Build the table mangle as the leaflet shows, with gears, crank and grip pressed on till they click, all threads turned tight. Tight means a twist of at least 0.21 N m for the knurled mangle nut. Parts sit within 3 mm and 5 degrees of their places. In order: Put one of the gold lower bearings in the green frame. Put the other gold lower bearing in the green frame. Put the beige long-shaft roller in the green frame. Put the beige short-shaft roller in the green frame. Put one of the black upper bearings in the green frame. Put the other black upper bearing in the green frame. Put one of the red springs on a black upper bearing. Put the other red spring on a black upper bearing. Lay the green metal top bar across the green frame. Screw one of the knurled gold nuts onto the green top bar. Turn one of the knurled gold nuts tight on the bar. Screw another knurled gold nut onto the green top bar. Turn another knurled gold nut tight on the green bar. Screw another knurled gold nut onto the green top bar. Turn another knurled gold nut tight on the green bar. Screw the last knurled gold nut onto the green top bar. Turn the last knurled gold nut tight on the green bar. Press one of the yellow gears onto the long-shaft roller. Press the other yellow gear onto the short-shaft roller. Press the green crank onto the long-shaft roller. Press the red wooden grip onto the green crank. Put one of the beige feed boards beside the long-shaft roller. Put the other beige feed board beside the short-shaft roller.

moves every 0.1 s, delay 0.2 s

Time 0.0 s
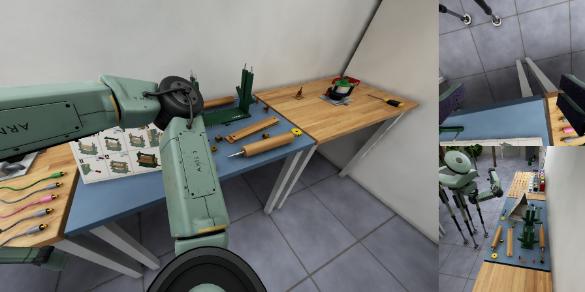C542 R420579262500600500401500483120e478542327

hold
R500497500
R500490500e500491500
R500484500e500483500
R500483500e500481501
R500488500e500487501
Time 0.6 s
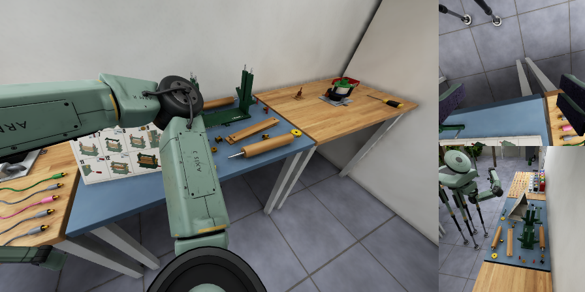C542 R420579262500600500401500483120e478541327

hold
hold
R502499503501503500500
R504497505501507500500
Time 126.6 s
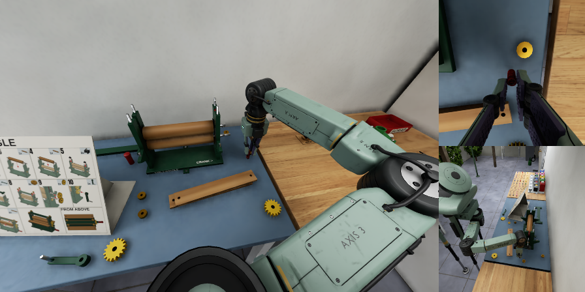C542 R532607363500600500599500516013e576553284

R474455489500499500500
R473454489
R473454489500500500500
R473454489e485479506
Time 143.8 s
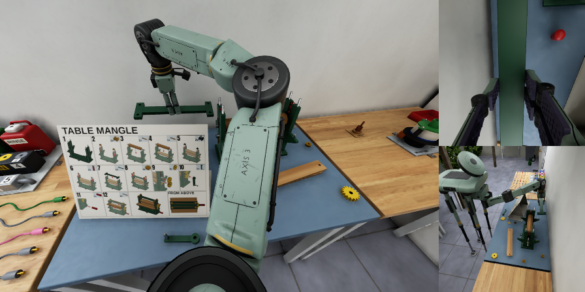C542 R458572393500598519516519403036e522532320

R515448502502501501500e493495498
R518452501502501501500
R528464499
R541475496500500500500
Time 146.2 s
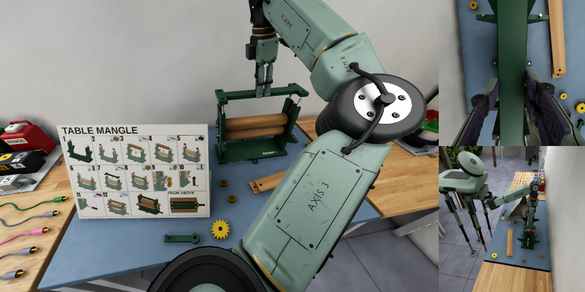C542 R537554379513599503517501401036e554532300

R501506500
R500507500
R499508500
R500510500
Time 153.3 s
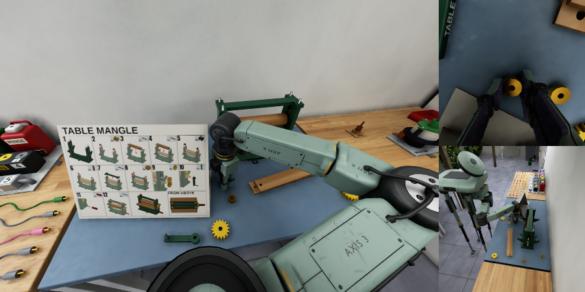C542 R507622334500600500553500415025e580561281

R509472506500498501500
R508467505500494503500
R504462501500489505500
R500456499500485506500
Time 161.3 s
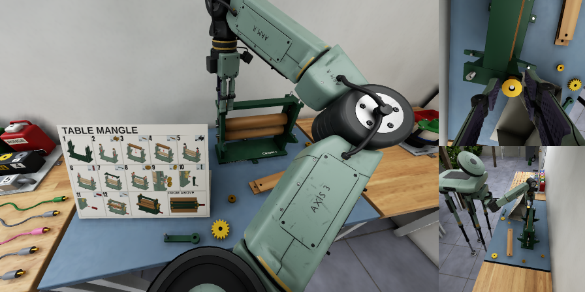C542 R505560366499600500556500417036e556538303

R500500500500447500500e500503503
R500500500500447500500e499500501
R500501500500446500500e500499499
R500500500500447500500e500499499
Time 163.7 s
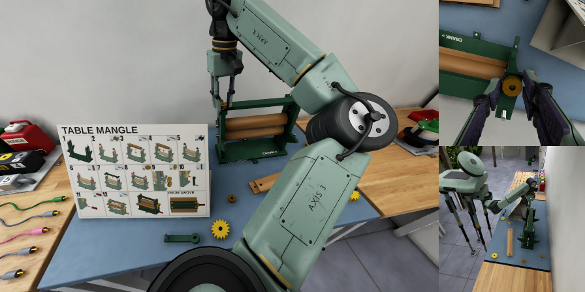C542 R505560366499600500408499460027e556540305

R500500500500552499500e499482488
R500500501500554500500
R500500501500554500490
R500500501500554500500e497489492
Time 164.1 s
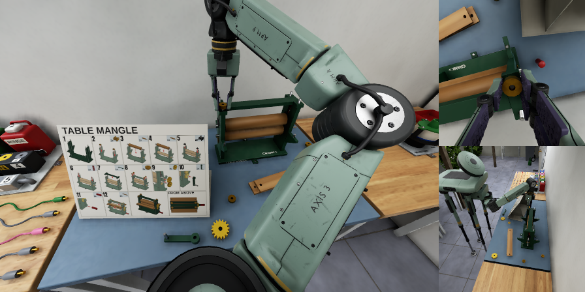C542 R505560366499600500405500530025e555534300

R500500501500554500500e498493495
R500500501500553500500e500500500
R500500501500554500500e500501501
R500500501500554500500e500501501
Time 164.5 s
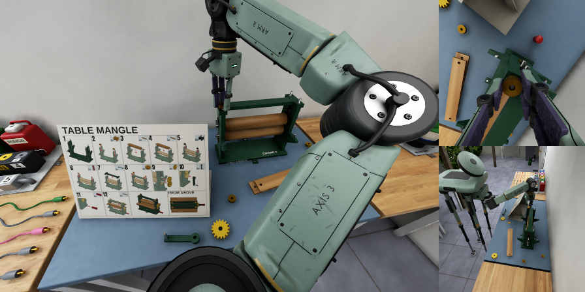C542 R505560366499600500457500590025e555531298

R500500501500554500500e501502502
R500499501500554500500e500500501
R500499501500553500500e499499500
R500499501500554500500e499498499
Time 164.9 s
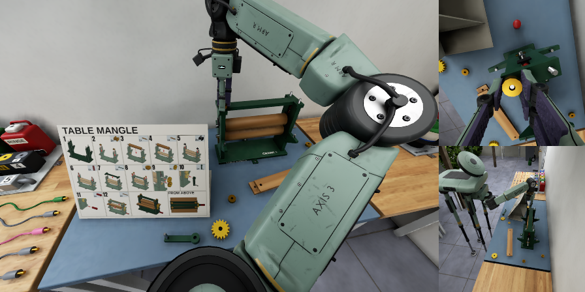C542 R505560366499600500536500593025e555531298

R501499501500554500500e500501502
R501499501500553500500e500501501
R501499501500554500500e499501501
R501499501500554500500e499498499
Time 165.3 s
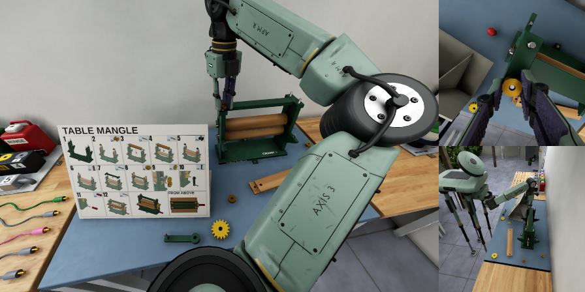C542 R505560366499600500593501538025e555531298

R501499501500553500500e499498500
R501499501500555500500e500501502
R501499501500554500500e500500501
R501499501500554500500e500502502
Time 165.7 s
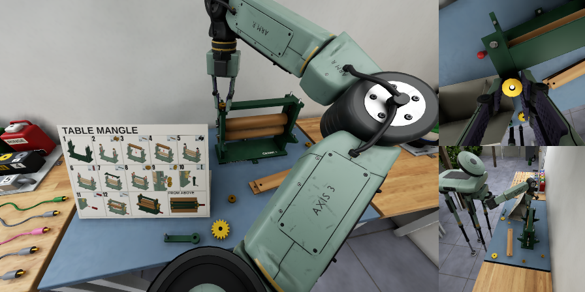C542 R505560366500600500591500458025e555531298

R501499500500553500500e500501501
R501499500500554500500e500501501
R501499500500553500500e499498499
R501499500500553500500e499498499
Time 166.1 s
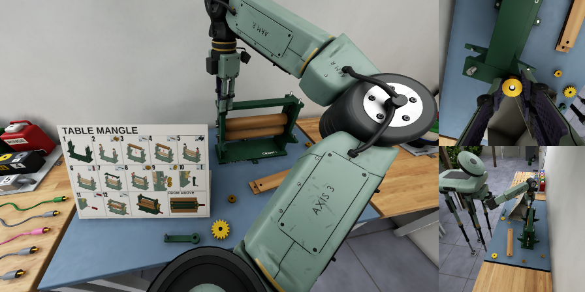C542 R505560366500600500531500405025e555531298

R500499500500554500500
R500499500500551500500
R500499500500531500500e497492495
R500499500500510500500
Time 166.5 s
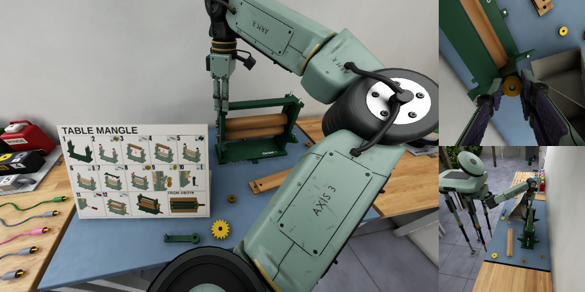C542 R505560366499600500454500411025e554528296

hold
R500499500500500500500
R500499500500500500511
R500499500500501500500
R500499500500498500500
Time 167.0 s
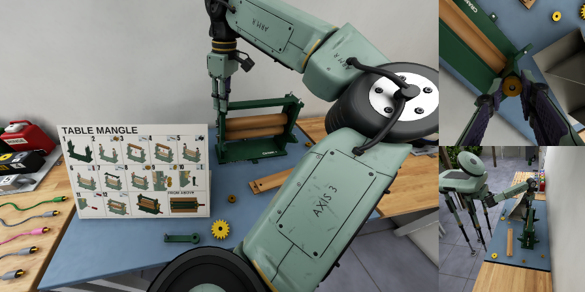C542 R505560366500600500446500416025e554527296

R500499500500479500500
R500500500500458500500
R500500500500448500500
R500500500500446500500
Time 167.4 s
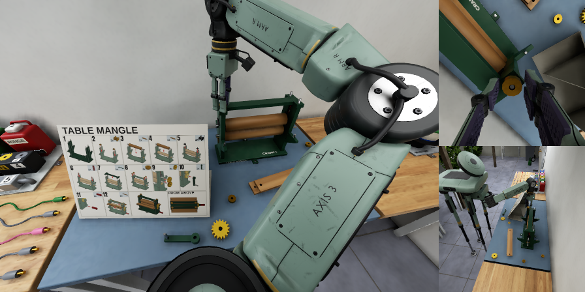C542 R505560366500600500465500406036e555530298

R500500500500447500500
R500501500500446500500e502519513
R500501500501446500500
R500500500501447500500e500509507
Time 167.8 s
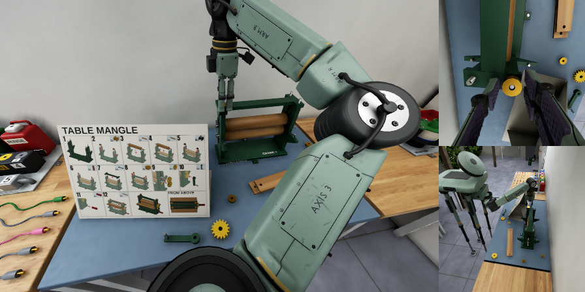C542 R505560366499600500544500410036e556538303

R500500500500447499500e499501502
R500500500500446499500e499498500
R500500500500445500500e500499499
R500500500500446500500e500500500
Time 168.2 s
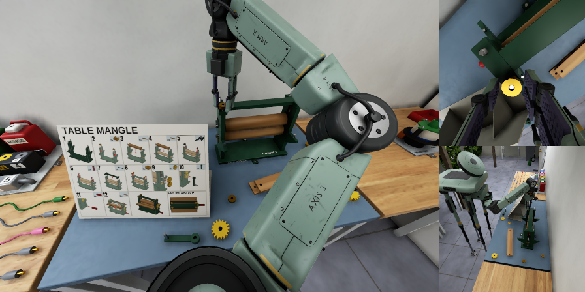C542 R505560366500600500596500470036e556540305

R500500500500447500500e500500500
R500500500500446500500e500500500
R500500500500446500500e500500500
R500500500500447500500e500500500
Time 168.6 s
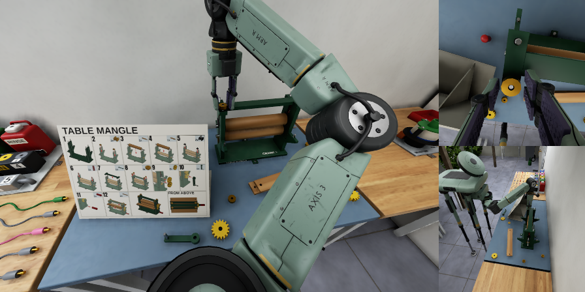C542 R505560366500600500587500550036e556540305

R500500500500447500500e500500499
R500500500500446500500e500500499
R500500500500446500500e500500500
R500500500500446500500e501500500
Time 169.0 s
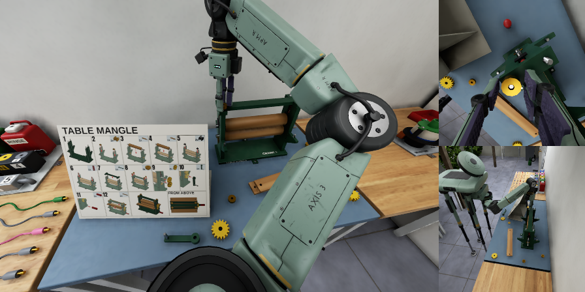C542 R505560366500600500523500597036e556540304

R500500500500447500500e501500499
R500500500500446500500e500500499
R500500500500447500500e500500500
R500500500500446500500e500500500
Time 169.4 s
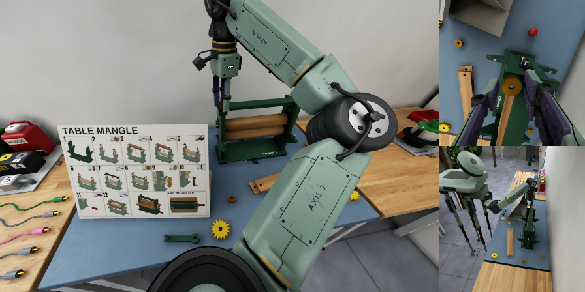C542 R505560366500600500445500583036e556540304

R500500500500447500500e500500500
R500500500500447500500e500500500
R500500500500447500500e500500500
R500500500500450500482e500500500
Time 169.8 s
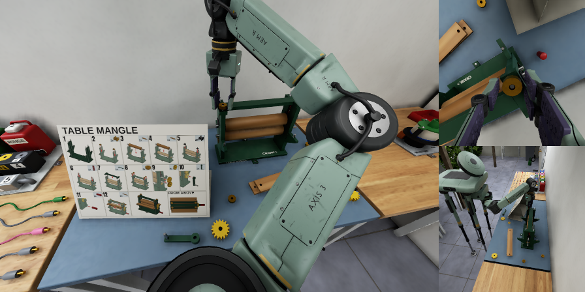C542 R505560366500600500401500516036e556540304

R500500500500468500500
R500500500500490500500
R500500500500519500500
R500500500500543500500e499485490
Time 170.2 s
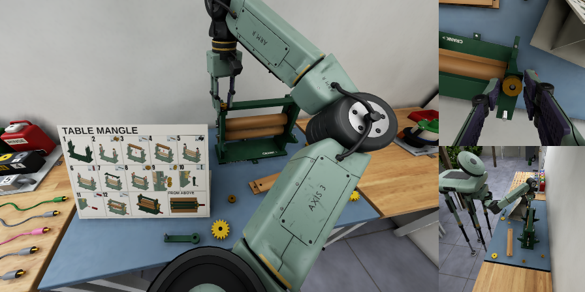C542 R505560366500600500409500459029e556541305

R500500500500552500500
R500500501500554500500
R500500501500554500490
R500499501500553500500e497488492
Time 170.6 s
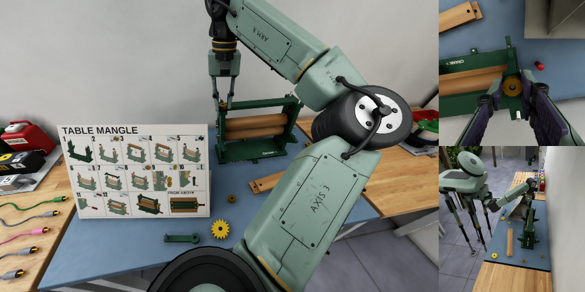C542 R505560366499600500402500520025e555534300

R500499501500554500500e498492495
R500499501500554500500e500500500
R500499501500553500500e500501501
R500499501500554500500e500501502
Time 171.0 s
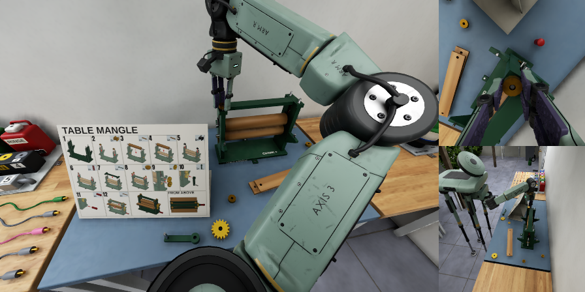C542 R505560366499600500448500585025e555531298

R500499501500554500500e500502503
R500499502500554500500e499499501
R500499502500554500500e498498500
R501499502499553500500e498498500
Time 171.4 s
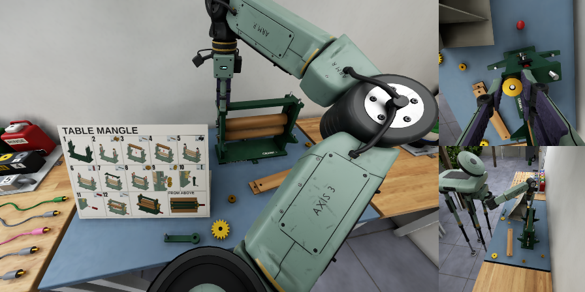C542 R505560366499600500526500596025e555531298

R501499501499554500500e499502502
R501499501500554500500e500501501
R501499501500554500500e500501501
R501499501500554500500e499498499
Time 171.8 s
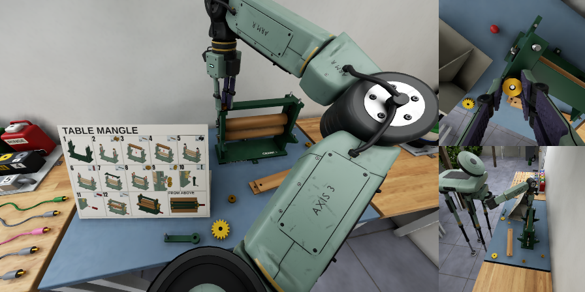C542 R505560366500600500588501547025e555531298

R501499501500553500500e499499500
R501499501500554500500e500502502
R501499501500555500500e500500500
R501499501500554500500e500501501
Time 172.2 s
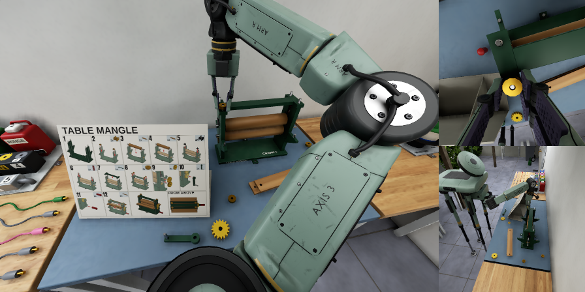C542 R505560366500600500595500468025e555531298

R501499500500553500500e500501501
R501499500500554500500e501502501
R501499500500553500500e499498499
R501499500500555500500e499498499
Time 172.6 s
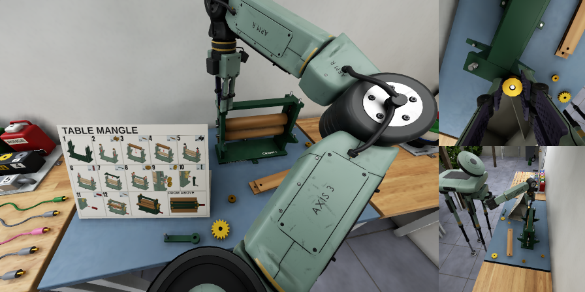C542 R505560366500600500541500409025e555531298

R501499500500555500500
R501499500500550500500
R500499500500530500500
R500498500500510500500
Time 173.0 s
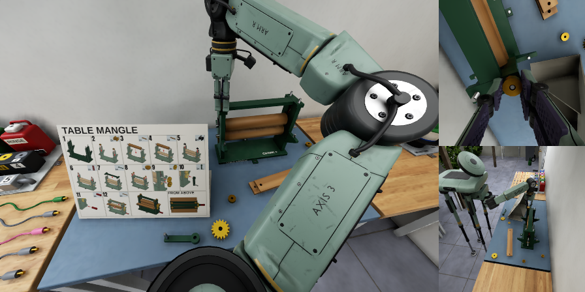C542 R505560366500600500462500408025e554527296

hold
hold
R500498500500501500511e501503503
R500498500500499500500
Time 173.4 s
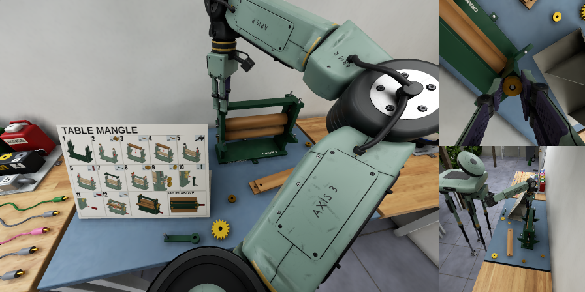C542 R505560366500600500446500416025e553526295

R500498500500479500500
R500499500500457500500
R500501500500448500500
R500501500500447500500
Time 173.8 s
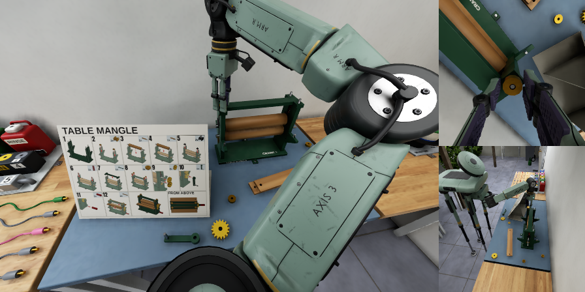C542 R505560367500600500466500406036e555531298

R500500500500446500500
R500500500500447500500
R500501500500447500500
R500501500500446499500e500511507
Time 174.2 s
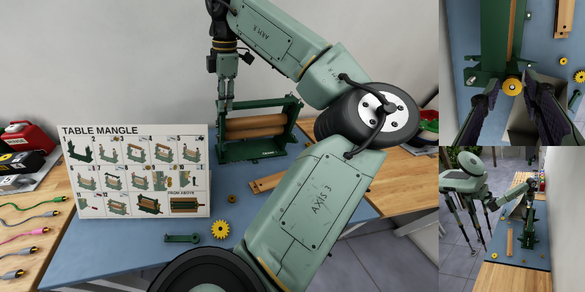C542 R505560367499600500544500410036e556538303

R500500500500447499500e499504503
R500500500500446500500e500500500
R500500500500446501500e501499499
R500500500501446500500e501500500
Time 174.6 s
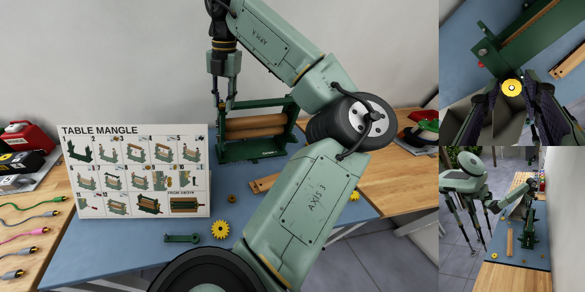C542 R505560367500600500596500471036e556540305

R500500500501446500500e500500500
R500500500500448500500e499500500
R500500500500447500500e499500501
R500500500500445500500e500500500
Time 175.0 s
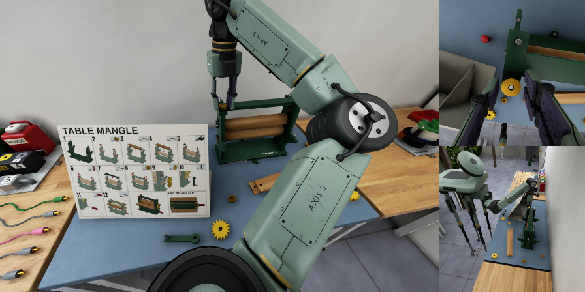C542 R505560367499600500587500549036e556540304

R500500500500446500500e500499500
R500500500500446500500e500499500
R500500500501447500500e500500500
R500500500501448500500e500500500
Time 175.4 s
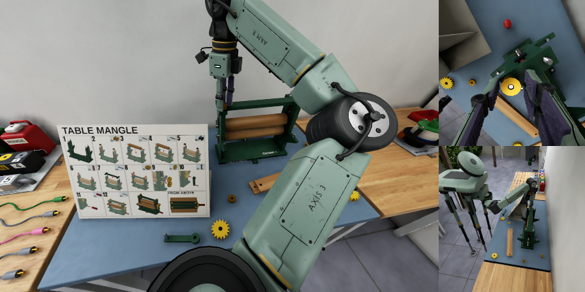C542 R505560367499600500522500597036e556540304

R500500500500446500500e500500500
R500500500500446500500e499499501
R500500500500447500500e500500500
R500500500500446500500e500500500
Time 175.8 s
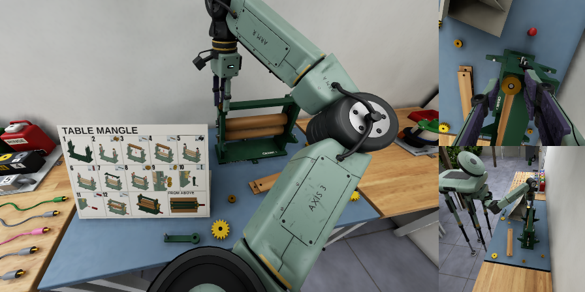C542 R505560367499600500446500584036e556540304

R500500500500446500500e500500500
R500500500500447500500e500500500
R500500500501447500500e500500500
R500500500501450500482e500500500
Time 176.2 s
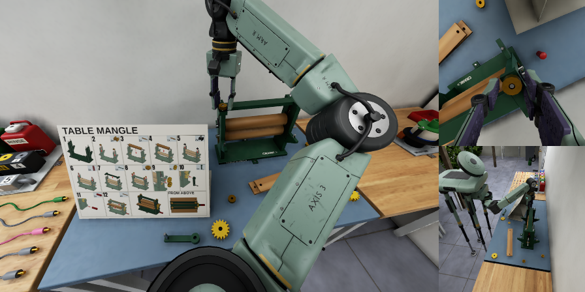C542 R505560367499600500401499517036e556540305

R500500500500468500500
R500500500500491500500
R500500500500520500500
R500500500500543500500e499484490
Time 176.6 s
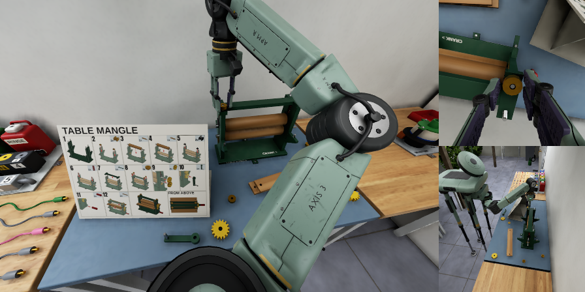C542 R505560367499600500408499460027e556541305

R500500500500552500500
R500500500500552500500
R500500500499554500490
R500499500499554500500e496488493
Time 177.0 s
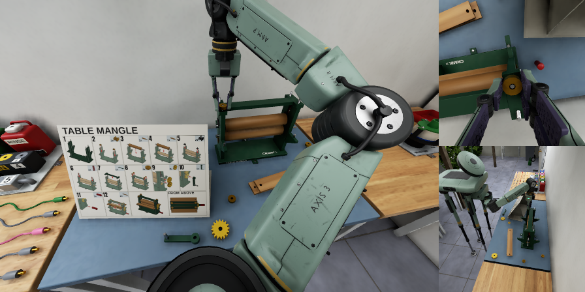C542 R505560367499600500402499521025e556534300

R500499500500553500500e497492496
R499499501500554500500e499500501
R499499501500554500500e499501502
R499499501500553500500e499500502
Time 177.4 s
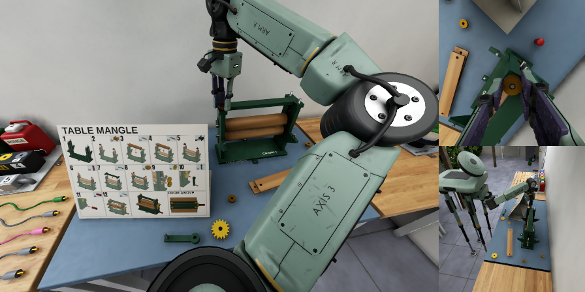C542 R505560366499600500449500586025e555531298

R500499501499555500500e499502503
R500499501499553500500e499500502
R500499502500553500500e499499501
R500499502500554500500e499498499
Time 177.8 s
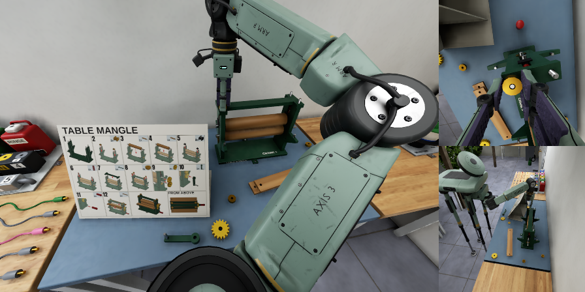C542 R505560366499600500528500596025e555531298

R500499502500554500500e499501501
R500499502500554500500e499501501
R500499502500553500500e500501501
R501499502500553500500e500498499
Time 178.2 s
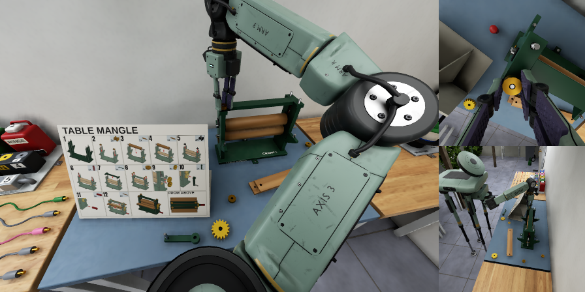C542 R505560366500600500589500546025e555531298

R501499502500553500500e500499499
R501499502500554500500e500502501
R501499501500553500500e500500500
R501499501500554500500e501502501
